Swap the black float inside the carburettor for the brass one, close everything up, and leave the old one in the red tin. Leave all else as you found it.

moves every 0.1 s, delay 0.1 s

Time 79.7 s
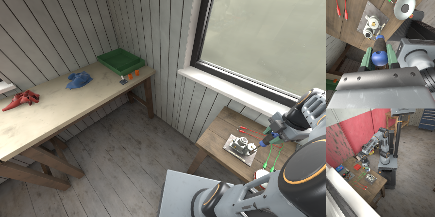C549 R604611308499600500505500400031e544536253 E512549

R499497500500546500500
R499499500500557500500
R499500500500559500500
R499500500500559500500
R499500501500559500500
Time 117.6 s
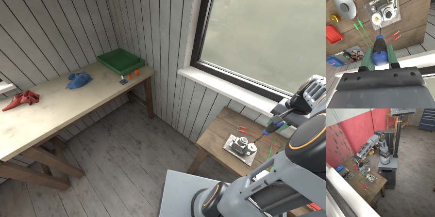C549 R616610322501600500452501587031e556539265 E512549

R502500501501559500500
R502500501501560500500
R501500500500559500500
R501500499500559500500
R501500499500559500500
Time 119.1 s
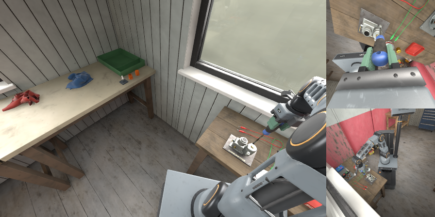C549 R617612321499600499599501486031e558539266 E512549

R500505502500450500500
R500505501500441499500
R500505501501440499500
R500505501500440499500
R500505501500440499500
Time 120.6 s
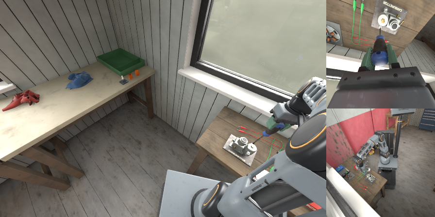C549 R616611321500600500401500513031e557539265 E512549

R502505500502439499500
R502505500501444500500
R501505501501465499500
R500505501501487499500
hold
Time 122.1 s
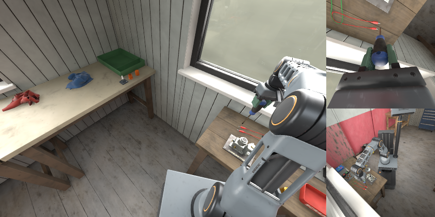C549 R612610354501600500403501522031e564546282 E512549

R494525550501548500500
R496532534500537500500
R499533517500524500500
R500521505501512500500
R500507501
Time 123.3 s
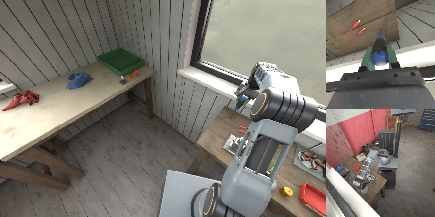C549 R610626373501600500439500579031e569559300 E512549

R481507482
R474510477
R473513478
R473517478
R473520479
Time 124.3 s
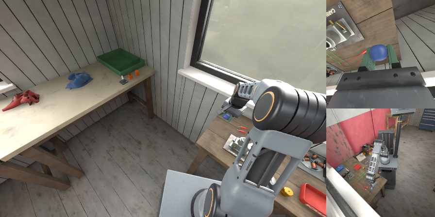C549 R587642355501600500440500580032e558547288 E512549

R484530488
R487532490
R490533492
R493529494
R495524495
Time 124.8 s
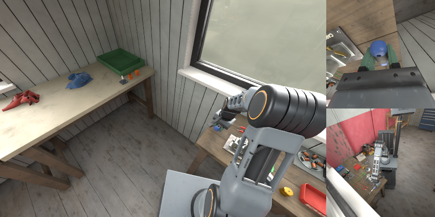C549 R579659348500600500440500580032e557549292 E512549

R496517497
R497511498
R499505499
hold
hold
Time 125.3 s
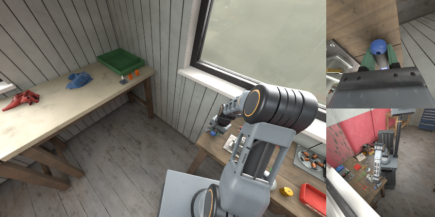C549 R577667347500600501440500580032e558552296 E512549

R500501500500500500510
R500501500500500500509
hold
R500500500499500501500
R500500500
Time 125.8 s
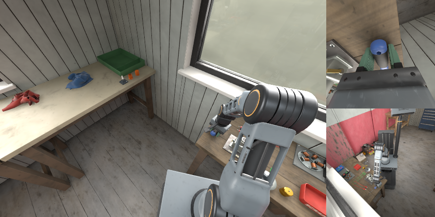C549 R577667347500600500439500580041e558552296 E512549

hold
R500493500
R500480501
R502466498501505502500
R505457495503516505503
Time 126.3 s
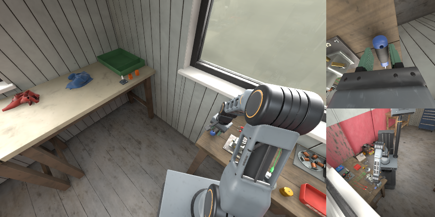C549 R577661347499600500440499580041e557550293 E512549

R512455488504526509506
R520458480503533513500
R527465473502538515509
R531474469501539517500
R533482467500538518500
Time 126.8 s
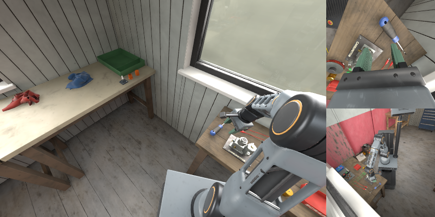C549 R587639337481597512495487599050e557541275 E512549

R534488467500538519500
R534492468500538521500
R533497468501536522500
R526503476501527517503
R512508489500513508500
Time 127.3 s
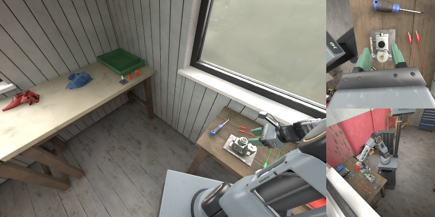C549 R605634319461585535563498577050e565541266 E512549

R502509499
R499506501
R500502500500499499503
hold
hold
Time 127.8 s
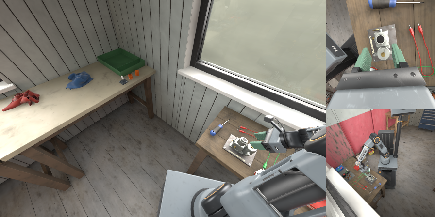C549 R607637317460584537568500573053e569542266 E512549

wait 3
R501512499500500500474
R502522499
R502522499
R500515499
R499508500
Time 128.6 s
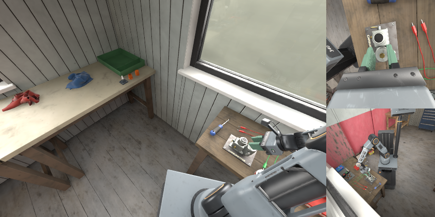C549 R608644317460584537568500574027e573545269 E512549

hold
R500500500
R500500500501500500473
R500500500
hold
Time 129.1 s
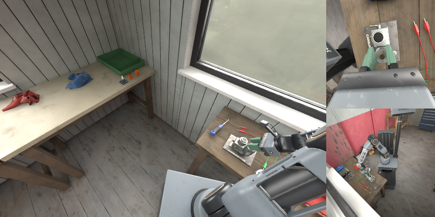C549 R607646317460584537568500574027e574545269 E512549

hold
hold
hold
hold
hold
R500498500
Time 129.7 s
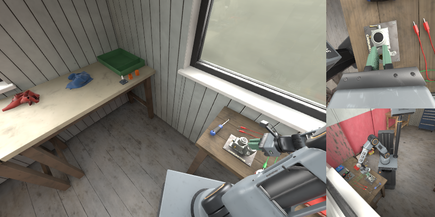C549 R607646317460584538568500574013e574545269 E512549

R500497500
R501497500
R501498500
R500499500
hold
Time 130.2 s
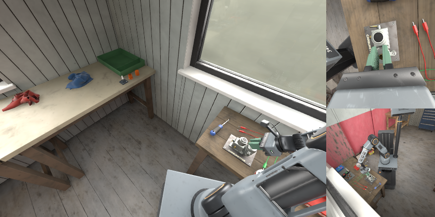C549 R608645317460584537568500574013e574545269 E512549

hold
hold
R508490495500503500500
R518482489500506499500
R533488479501510498500
R545499471501514498500
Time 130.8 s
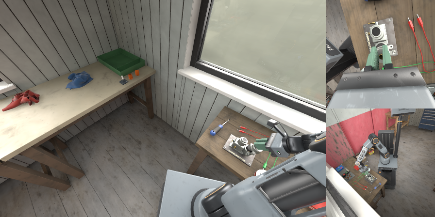C549 R613640314463584540572499569013e573544267 E512549

R550508468500515498500
R549513469500513499500
R547521471500512500500
R542529474499510501500
R528533483499506502500
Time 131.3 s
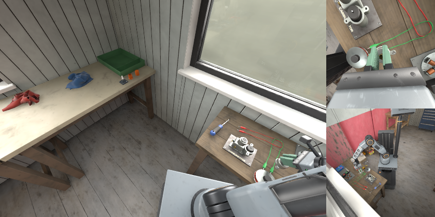C549 R639647297475584549587498549013e585550261 E512549

R513533493499503502500
R504523498
R500511500
R499504500500500500500
hold
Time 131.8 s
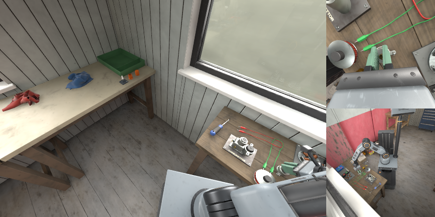C549 R645659294475584549589500546013e596558260 E512549

hold
hold
R499501500
R499500500500500501514
hold
R500500500500500500500
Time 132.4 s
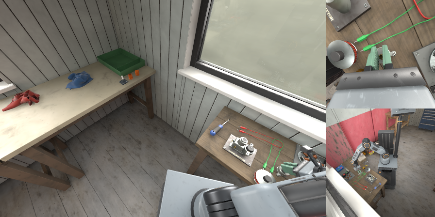C549 R644659294475584549589500546013e596558260 E512549

hold
hold
hold
R499497501500500500504
R497484502500499499500
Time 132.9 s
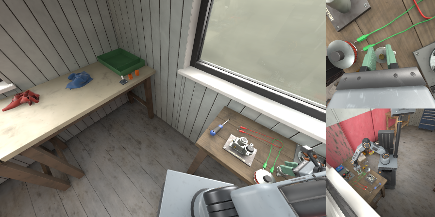C549 R644659293475584549589500546027e596559260 E512549

R494470505501498497509
R483466511501496496500
R472468518500494497508
R464475523500492499500
R460481525500490501504
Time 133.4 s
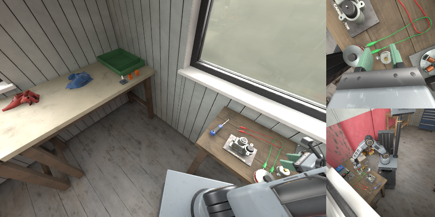C549 R637645298476584548586495551048e585549261 E512549

R458488526500488502500
R457492527500487502500
R456496527499487503500
R460500525498488503500
R475506516499492502500
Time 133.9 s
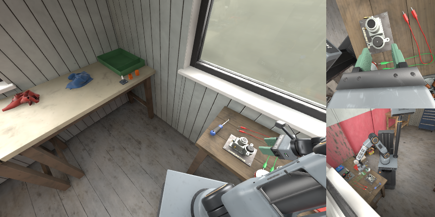C549 R614639313464584541573498568052e572543265 E512549

R492510505
R500508500
hold
R500501500
hold
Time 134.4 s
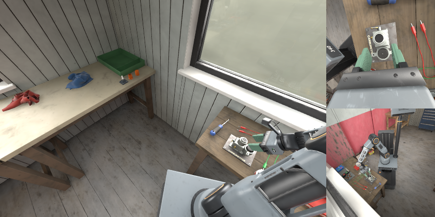C549 R607642317460584537568500573052e571544268 E512549

hold
hold
R500513500500500501496
R500525500
R501524500
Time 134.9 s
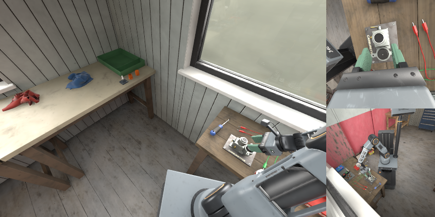C549 R607646317459583537568501573052e573545269 E512549

R500517499
R500509499
hold
hold
R500500501500500500485
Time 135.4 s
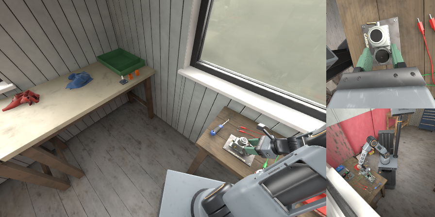C549 R608652317459583537568501573048e578548271 E512549

hold
R500500500
hold
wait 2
R500486500500500500497
R503473498500503499500
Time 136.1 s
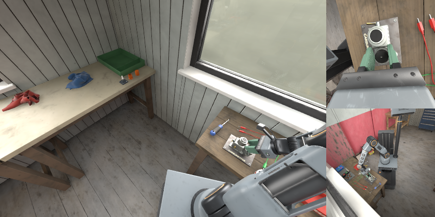C549 R608652317459583537568501573034e578548271 E512549

R516471486500517497500
R532477472500533495500
R542485464500541495500
R545492461499543497500
R547497459499543499500
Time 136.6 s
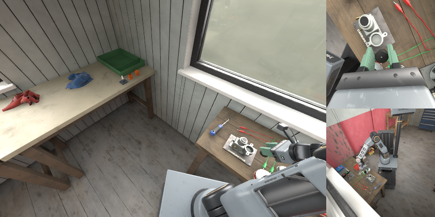C549 R620640307483585550592496539033e568541261 E512549

R547499458500541499500
R548501457501540499500
R548503456502540499500
R547506456502539500500
R545510456502537500500
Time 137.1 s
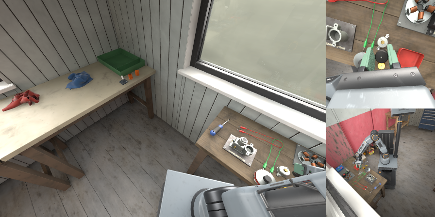C549 R645639283524584548593495463033e569541254 E512549

R543517457503536501500
R537523462503532502500
R522519478501520502500
R508511493
hold
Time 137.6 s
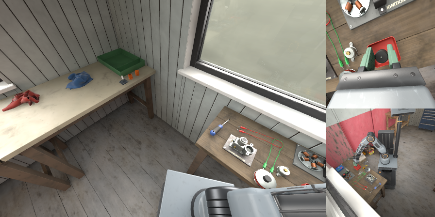C549 R665647263545584532557501418033e581547250 E512549

R500502500
hold
hold
hold
R499511500
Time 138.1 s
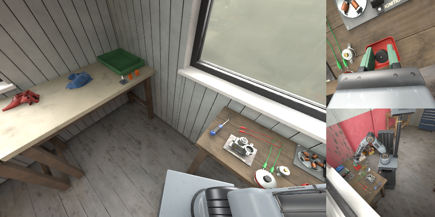C549 R665649263545584531557500418033e582547250 E512549

R498521500
R498522500
R499517500
R500511500
R500506500500500500510
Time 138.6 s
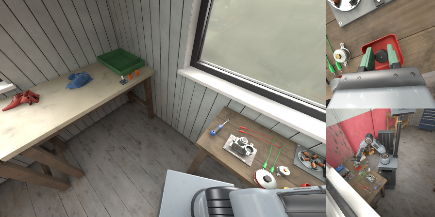C549 R665658263545584531557500418033e587550250 E512549

hold
hold
hold
hold
hold
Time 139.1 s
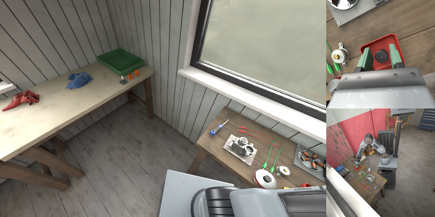C549 R665659263545584531557500418043e588551250 E512549

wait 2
R500489500
R498477501500498499507
R485472505499487498500
R471474510498475498513
R459482513498467499500
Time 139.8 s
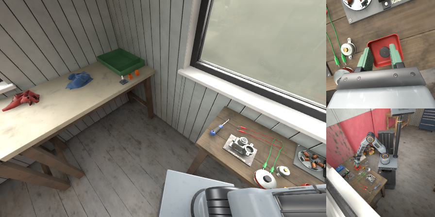C549 R660649265542583536567498426043e582547250 E512549

R451491515499464501500
R448498516501462503500
R452503515502465504500
R470508509502478502500
R489510503501492501500
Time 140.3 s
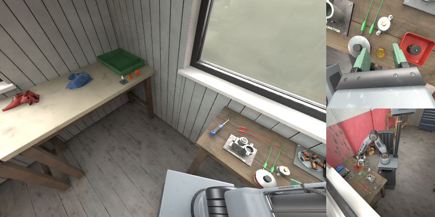C549 R636646272511584554598500480056e572542250 E512549

R498508500
R501504500
hold
hold
hold
R500513500500500500493
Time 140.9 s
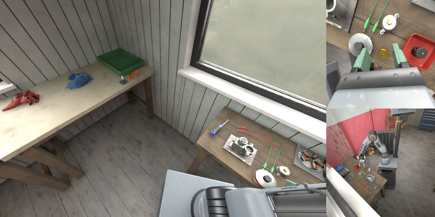C549 R635649272509583555599500483056e575543249 E512549

R501525499
R501525499
R500518499
R499509500
R500503500
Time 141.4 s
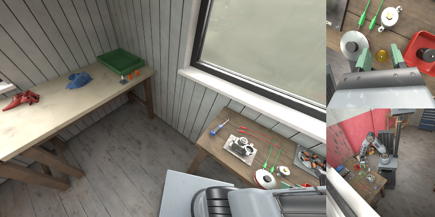C549 R635659272509583555599500483049e582547249 E512549

hold
R500500500499500500483
hold
hold
hold
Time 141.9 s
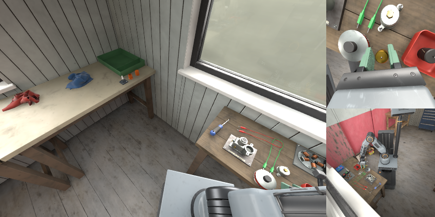C549 R635660272509584554599500483034e583548249 E512549

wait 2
R496481506501495498497
R490464514501489495496
R482463526501482495508
R477471538501477497500
R473479545500473499500
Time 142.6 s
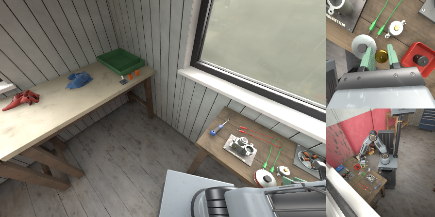C549 R631648278505583556600495499033e573542251 E512549

R470485548500471501500
R470490549500469502500
R471494549499468503500
R471500549498468503500
R474505546497471503500
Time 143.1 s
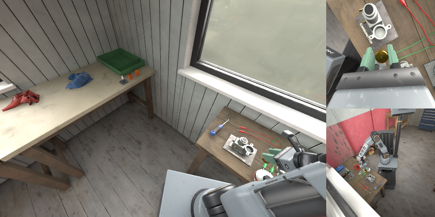C549 R615640304474583549585496552033e568541260 E512549

R484508528498482502500
R495510509500494501500
R500508500
R500506500
hold
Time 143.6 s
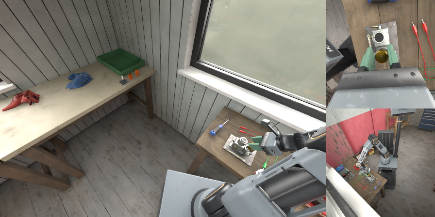C549 R607644317460584537568500574033e573545269 E512549

R500501500
hold
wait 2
R501501501
R501503501
R501504501
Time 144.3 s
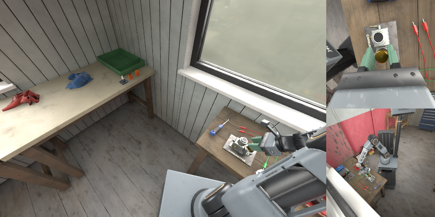C549 R608645317460584537568500573033e573545269 E512549

R500505500
R500505500
R500505500
R500505500
R500505500
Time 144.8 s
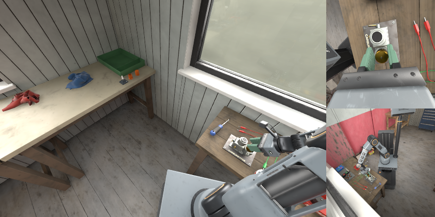C549 R608648317460584537568500573033e575546270 E512549

R500505500
R500505500
R500505500
R500504500
R500504499
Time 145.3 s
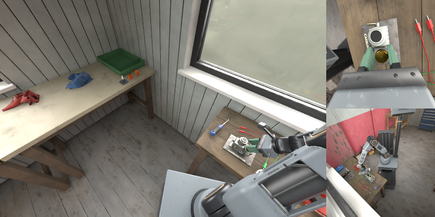C549 R608651317460584537568500573033e577547271 E512549

R500503499
R500503500
R500503501
R500503500
R500500500
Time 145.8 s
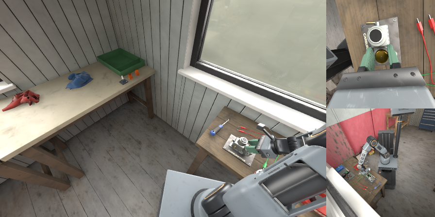C549 R608652317460584537568500574033e578548271 E512549

hold
hold
hold
hold
hold
R500500500500500500511
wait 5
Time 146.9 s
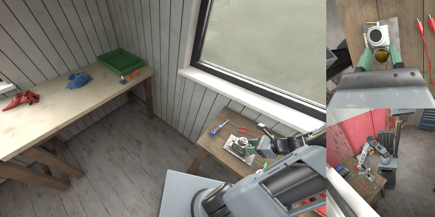C549 R608652317460584537568500573044e578548271 E512549

R500498500
R500488500
R503478498500501500504
R518477489501505499500
R534483480501510498506
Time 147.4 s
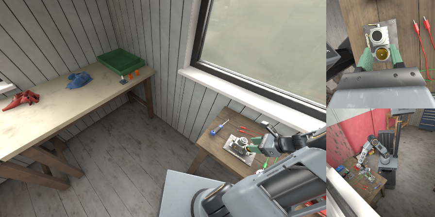C549 R609646316461584538569500572044e575546269 E512549

R542490474501513498500
R542496473501513499508
R543500473500512500500
R543504473499511501500
R541511474499510502500
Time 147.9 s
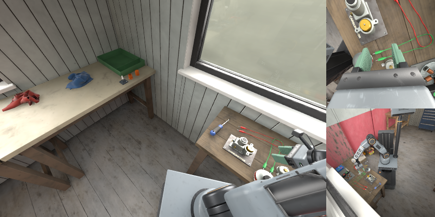C549 R632642302472584547584498555052e580547262 E512549

R536517477500508502500
R521517486500505501500
R506514496
R499508501
R500504501
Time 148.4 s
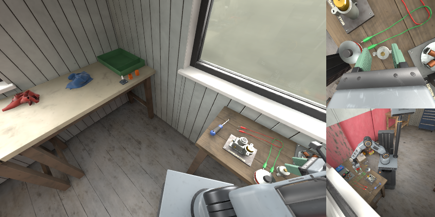C549 R644650294474583549589500546052e592554259 E512549

R500501500
hold
hold
hold
R500512500500500500474
R499522499
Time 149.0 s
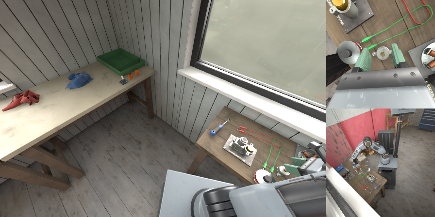C549 R644651294475583549589500546052e592554259 E512549

R499522499
R500515500499500500500
R500508500
hold
hold
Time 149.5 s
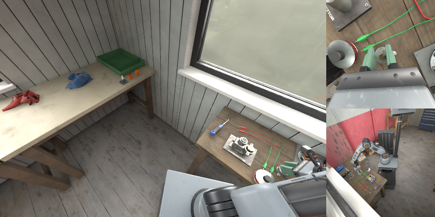C549 R644659293474584548589500546026e596558260 E512549

R500499500500500500474
hold
hold
hold
hold
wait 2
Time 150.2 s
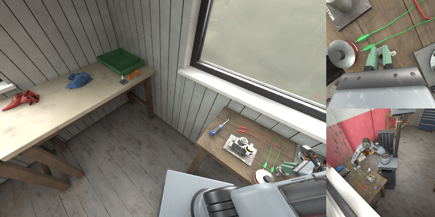C549 R644659293474584548589500546013e596558260 E512549

hold
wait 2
R496483503501501498500
R491466506501501497500
R481461512500500497500
R473466518500498498500
